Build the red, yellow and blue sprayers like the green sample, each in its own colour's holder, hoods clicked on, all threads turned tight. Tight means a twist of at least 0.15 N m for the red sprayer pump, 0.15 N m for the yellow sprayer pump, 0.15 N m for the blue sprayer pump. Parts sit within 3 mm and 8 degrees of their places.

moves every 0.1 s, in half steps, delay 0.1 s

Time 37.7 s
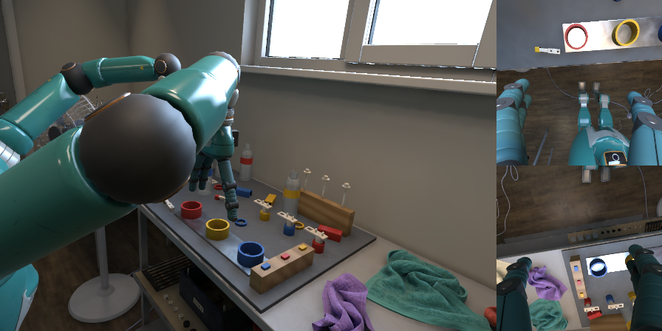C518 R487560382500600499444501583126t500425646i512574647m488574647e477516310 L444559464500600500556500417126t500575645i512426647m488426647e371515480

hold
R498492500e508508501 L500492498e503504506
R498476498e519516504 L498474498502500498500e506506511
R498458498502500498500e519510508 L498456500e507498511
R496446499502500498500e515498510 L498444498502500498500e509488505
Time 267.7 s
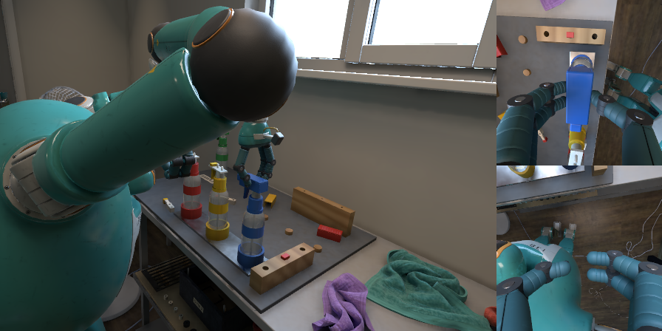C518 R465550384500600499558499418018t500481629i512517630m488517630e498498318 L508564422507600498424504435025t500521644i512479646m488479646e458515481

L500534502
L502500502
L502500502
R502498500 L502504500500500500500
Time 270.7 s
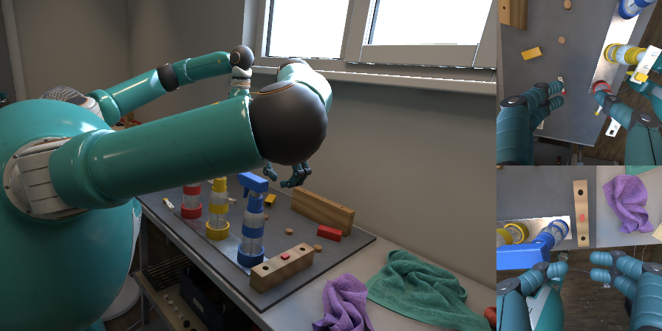C518 R522558405499600499564500423025t500478629i512521631m488520630e511512333 L495549482503600500438501422042t500529645i512471647m488471646e430510516

R540556515 L477494616501490504500
R519538510 L476490614502490502500
R504526503 L476492612502490502500
R498536502 L477500602500490502500
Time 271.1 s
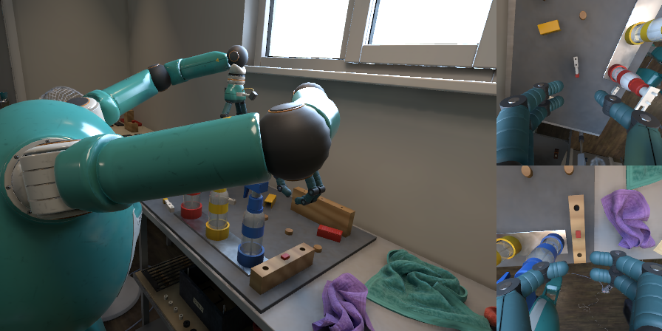C518 R532570409500600500565500424025t500478629i512521631m488520630e514518337 L489547511501600500445500417042t500529645i512471647m488471646e419511523

R500558500 L482508583500492502500
R502576500 L491510554
R500584500 L497510525502498500500
R500582500 L499508508
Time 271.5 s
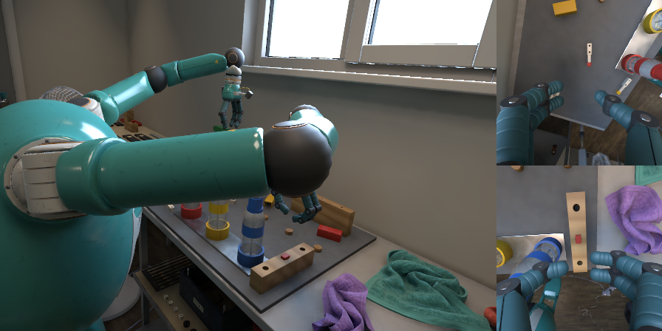C518 R532584409500600500565500424025t500478629i512521631m488520630e515523337 L486549526500600500449500414042t500529645i512471647m488471646e415513526

R498574498
R500554500500500500500 L500500498
R500532500
R500514500
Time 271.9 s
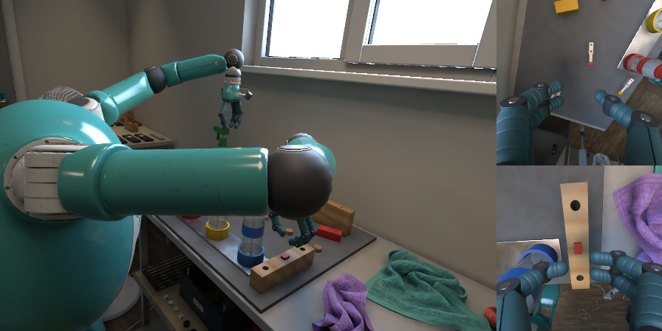C518 R532598409500600500565500424025t500478629i512521631m488520630e516531337 L486549527500600500449500414042t500529645i512471647m488471646e414514526

hold
hold
R500506500t500503500i500497500m500497500
R500516500t500504499i500498499m500499499e501500504
R500530502t500502500i500498500m500498500
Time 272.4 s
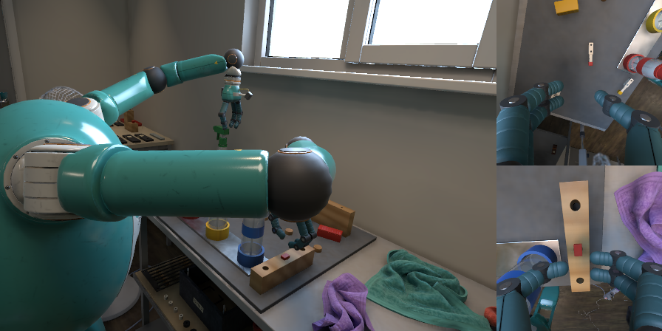C518 R532599409500600500565500424024t500479629i512520631m488520630e517532337 L486549527500600500449500414042t500529645i512471647m488471646e414514526

R500540502500502500500t500501500
R500546500t500502499i500498499m500498499
R502542500t500499500i500500501m500501500
R500530500t500501500i500499500m500499500
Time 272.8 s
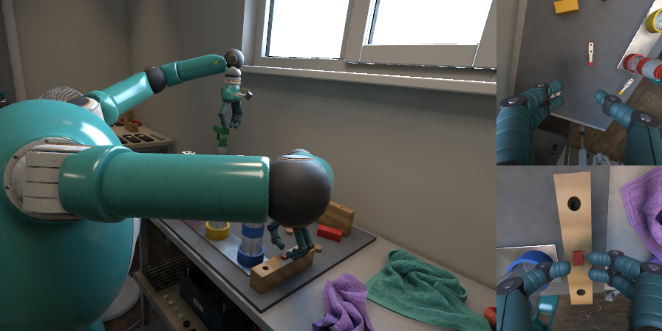C518 R532606409500600500565500424020t500481629i512518630m488518630e517535338 L486549527500600500449500414042t500529645i512471647m488471646e414514526

R500516500t500503501i500497501m500497501
R500506500t500504501i500495501m500496501
Rt500504501i500496501m500496501
Rt500498500i500495500m500495500
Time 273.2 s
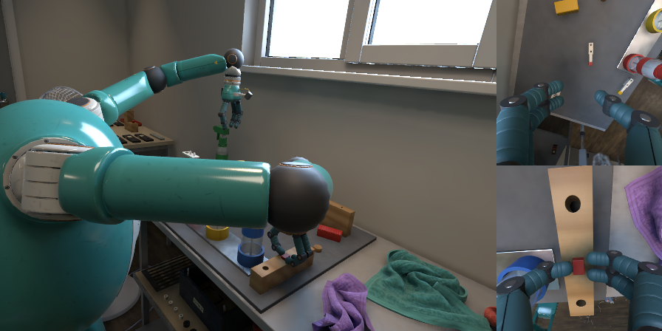C518 R532611409500600500565500424014t500484629i512516630m488516630e517537338 L486549527500600500449500414042t500529645i512471647m488471646e414514526

Ri500495500m500495500
Rt500499500i500500501m500500501
R498506500t500502500i500501500m500501500
Rt500505498i500500499m500500499
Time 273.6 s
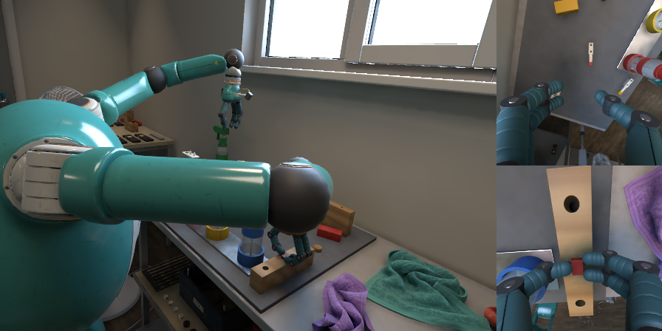C518 R533611409500600500564500424012t500483629i512512630m488512630e517537338 L486549527500600500449500414042t500529645i512471647m488471646e414514526

Ri500499499m500499499
Ri500497499m500497499
hold
hold
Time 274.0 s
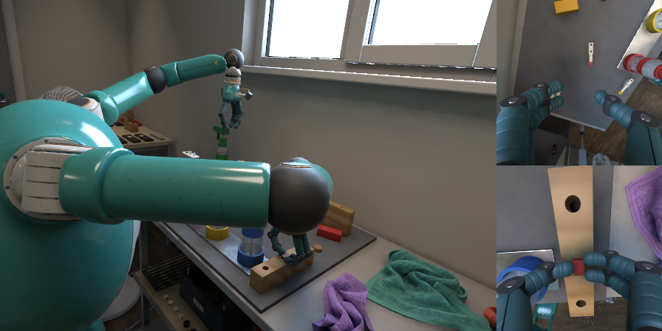C518 R532611409500600500565500424010t500485628i512513629m488513629e517537338 L486549527500600500449500414042t500529645i512471647m488471646e414514526

R498492500
R498474500
R500446500
R499424504
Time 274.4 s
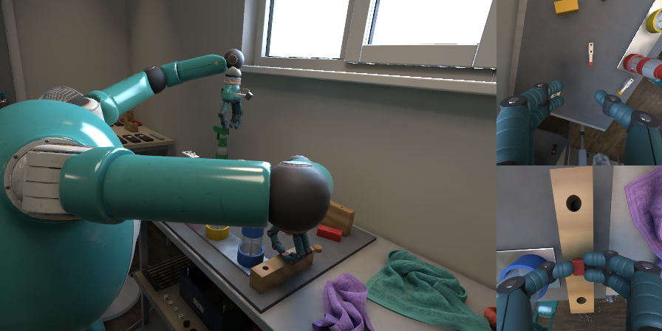C518 R532609409500600500565500424010t500485628i512512630m488513630e517536338 L486549527500600500449500414042t500529645i512471647m488471646e414514526

R495414523
R492414545
R485426574
R480440595e498470593
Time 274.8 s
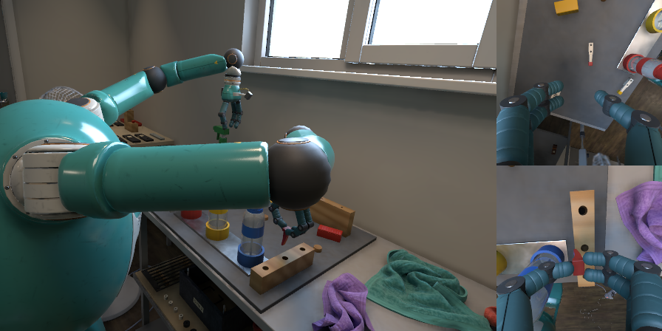C518 R531591414500600500565500424010t500485628i512512630m488513630e517528342 L486549526500600500449500414042t500529645i512471647m488471646e414514526

R474450610e492474608
R468458615e482480613
R462462614
R456462609
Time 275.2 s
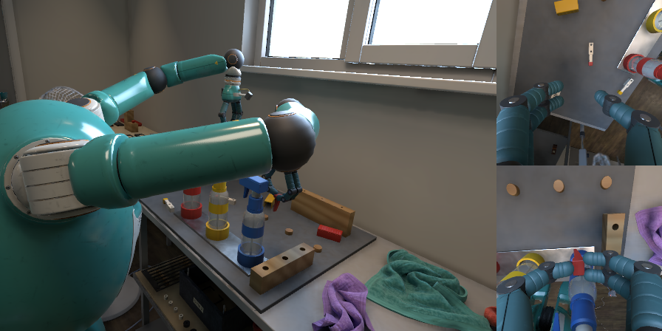C518 R526579437500600499564500424010t500485628i512512630m488513630e515523364 L486549527500600500449500414042t500529645i512471647m488471646e414514526

R445464604
R434462599
R423462589
R413462578500498500500
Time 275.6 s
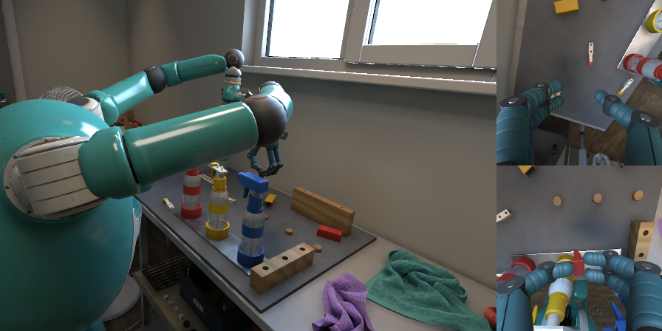C518 R514571461500600500564500424010t500485628i512512630m488513630e505519388 L486549527500600500449500414042t500529645i512471647m488471646e414514526

R404462567
R395462558
R391462546
R388462537
